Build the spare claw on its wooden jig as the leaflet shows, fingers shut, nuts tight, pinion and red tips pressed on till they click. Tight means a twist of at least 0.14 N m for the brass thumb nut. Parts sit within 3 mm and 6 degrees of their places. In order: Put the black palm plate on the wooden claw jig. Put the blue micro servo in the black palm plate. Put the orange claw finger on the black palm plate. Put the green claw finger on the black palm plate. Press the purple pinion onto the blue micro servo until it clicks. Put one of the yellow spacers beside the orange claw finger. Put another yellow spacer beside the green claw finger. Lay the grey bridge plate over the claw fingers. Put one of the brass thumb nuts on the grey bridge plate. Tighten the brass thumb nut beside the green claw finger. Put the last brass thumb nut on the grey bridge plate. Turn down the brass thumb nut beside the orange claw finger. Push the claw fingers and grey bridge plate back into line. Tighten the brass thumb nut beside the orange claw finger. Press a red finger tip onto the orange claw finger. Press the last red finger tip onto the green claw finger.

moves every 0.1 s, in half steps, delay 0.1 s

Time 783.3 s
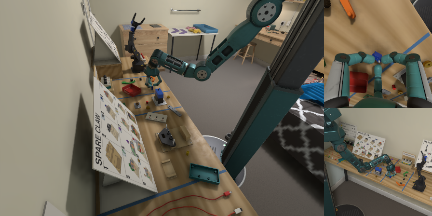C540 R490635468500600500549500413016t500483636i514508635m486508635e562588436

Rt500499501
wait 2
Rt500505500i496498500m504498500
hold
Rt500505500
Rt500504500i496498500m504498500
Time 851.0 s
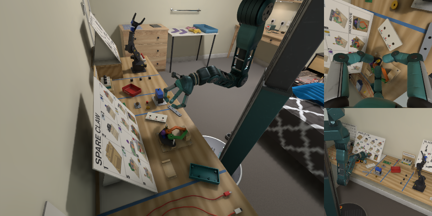C540 R516612388442577473579561506025t500480636i518510636m481511637e616598439

R503498497 B500500545
B500500552
B500500559
B500500565
B500500570
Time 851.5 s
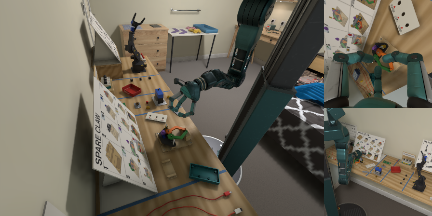C540 R524611369449577462576561522025t500480636i518510636m481511637e611598439

B500500574
R502500499500498500500 B500500578
B500500580
B500500581
B500500582
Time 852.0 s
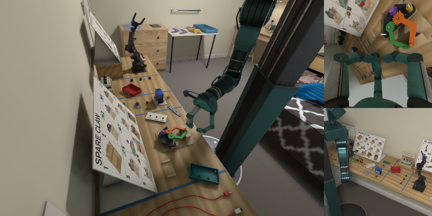C540 R540611347461577450568561541025t500480636i518510636m481511637e606598437

B500500582
B500500580
B500500578
B500500574
B500500568
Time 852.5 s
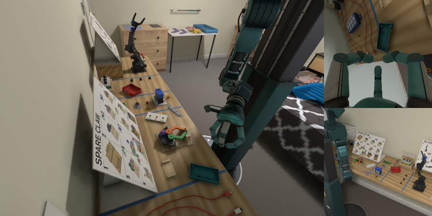C540 R565611327478577440552561560025t500480636i518510636m481511637e600598434

B500500563
B500500557
B500500550
R498500501 B500500542
B500500534
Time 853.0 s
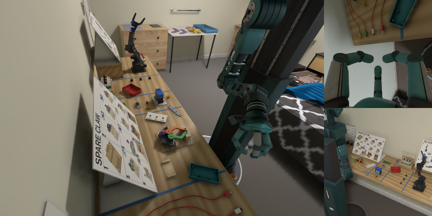C540 R588611318493577437536561570025t500480636i518510636m481511637e597598429

B500500526
B500500516
R498500501500502500500 B500500507
hold
hold
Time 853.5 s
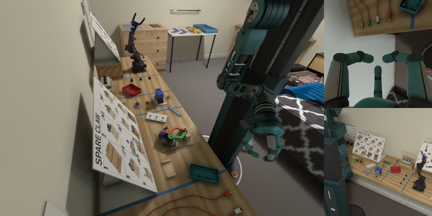C540 R594611316497577436531561573025t500480636i518510636m481511637e596598428

R473500475499504498500 B500500500
R444502449498508495500
R423504427494512496500
R413504419491512500500
R407504417495512502500
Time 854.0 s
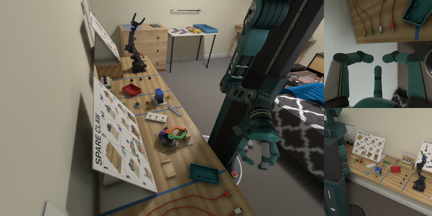C540 R582612304494575434538562569025t500480636i518510636m481511637e599601414

R407504415499514503500
R407502415500514504500
R408504414504514505500
R412514417522514499500
R419526423542514492500
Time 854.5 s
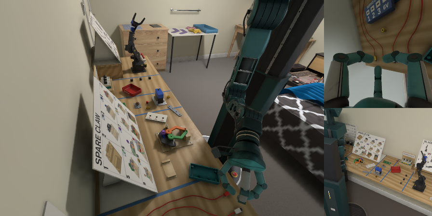C540 R559613284486575435543563564025t500480636i518510636m481511637e594600393

R440538439559510484500
R460546459566506481500
R475544474562504483500
R486538484551504486500
R495532494534502489500
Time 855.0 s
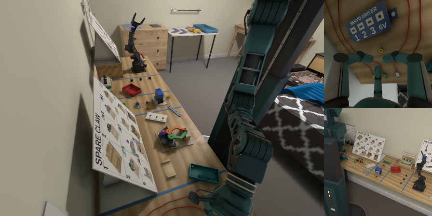C540 R544625270496599486555514582025t500480636i518510636m481511637e578578352

R497528499521502493500
R498518501510500498500
R500508500
R502504499500500500500
R500502500
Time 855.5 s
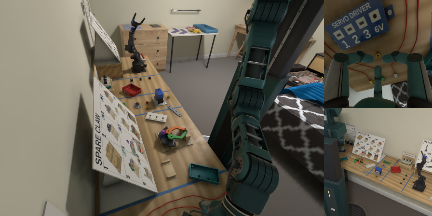C540 R543631270500600500556500583025t500480636i518510636m481511637e576572347

hold
hold
R500506500t500502501i498499500m503499500
R503512501t500501500i498499499m502499499
R503514501t500502498i496497497m505497497
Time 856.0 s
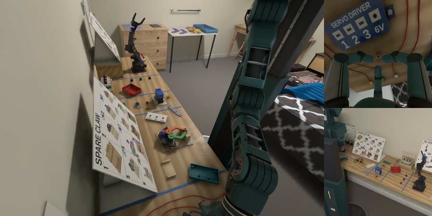C540 R543632270500600500556500583023t500481636i517510636m482510637e576572346

R502516499t500500499i499500500m501500500
R500522500t500502499i498499499m503498499
R500528500t500500502i501500502m500500502
R500524500t500500501i499500500m501499500
R500514500t500502499i496498498m504498498
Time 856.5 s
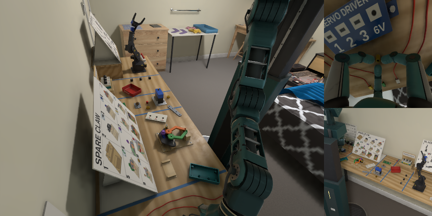C540 R544638270500600500556500583018t500482636i515509636m485508636e576571346

R500506500t500501500i500500501m499500500
R500502500t500500501
Rt500499501
hold
Rt500503500i498499500m502499501
Rt500505500i496497500m504498501
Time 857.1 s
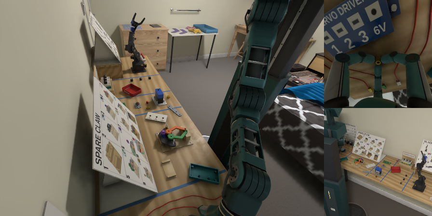C540 R544639270500600500556500583018t500482636i515509637m485509636e576571346

Rt500505500
Rt500505500i495497500m505497500
Rt500504500i495497500m505497500
Rt500500499i498499498m502499498
Rt500502497i496498495m504497495
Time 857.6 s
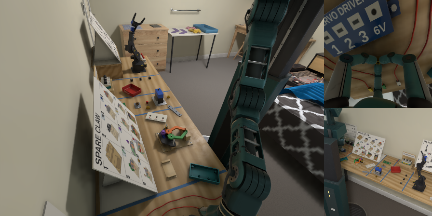C540 R544639270500600500556500583008t500488637i511506638m489506638e576571346

Rt500504496i493496493m507496493
hold
Ri494497496m506497496
hold
hold
R500494500
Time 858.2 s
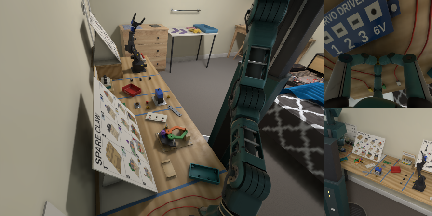C540 R544639270500600500556500583007t500488635i510506636m489506636e576571346

R500488500
R500482500
R501478502498500501500
R499468503491502504500
R499460507483506506500
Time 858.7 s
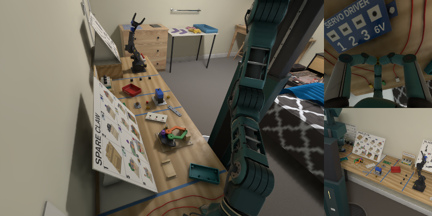C540 R544634270499600499556501583007t500488635i510506636m489506636e576572347

R498456514472510511500
R495456522461512515500
R491452535448518517500
R488450547440522518500
R485456564441528516500
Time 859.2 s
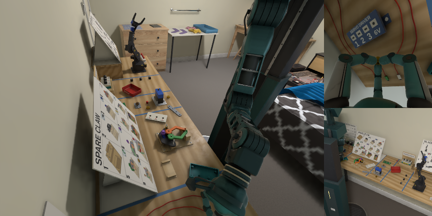C540 R542622275485592465563536568007t500488635i510506636m489506636e583588365

R481466579448532511500
R475482595461536502500
R469496606475540494500
R465500612484542490500
R464502615490542487500
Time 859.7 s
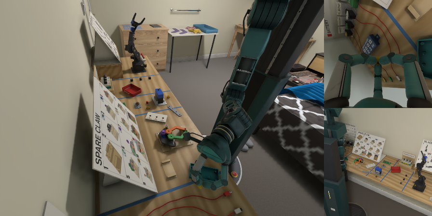C540 R534615302465574443579557524007t500488635i510506636m489506636e594600397

R465502617492542486500
R465502617493542485500
R465500612501544482500
R466500605511544475500
R470502584524538465500
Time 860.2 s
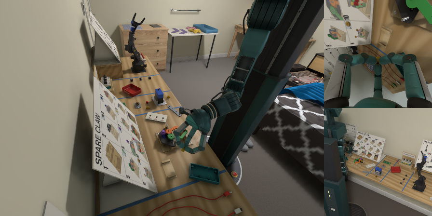C540 R526615330457577454589545492007t500488635i510506636m489506636e599601408

R475504562533530457500
R479514545539526450500
R483524534541522446500
R487526524536518453500
R492522517526512466500
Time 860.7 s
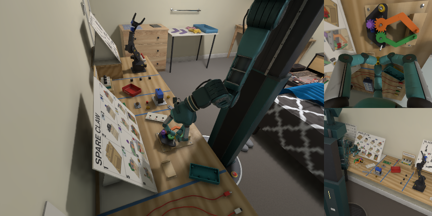C540 R521619345487599490597510477007t500488635i510506636m489506636e585599392

R497516508516506482500
R499508503507502492500
hold
hold
hold
R497500499
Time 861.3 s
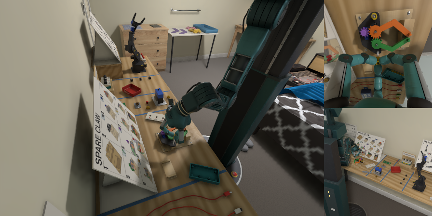C540 R521622347499600500596501474007t500488635i510506636m489506636e578596385

R497502499
R497502499
R498504501
R500506500
R500510500t500504497i495496497m505496497
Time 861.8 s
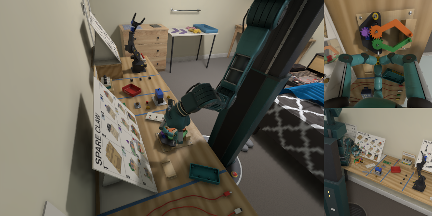C540 R520623347499600500596501474007t500488635i510506636m489506636e577596385

R500512500499500498500
R500512500
R500510500
R500510500
R500512500
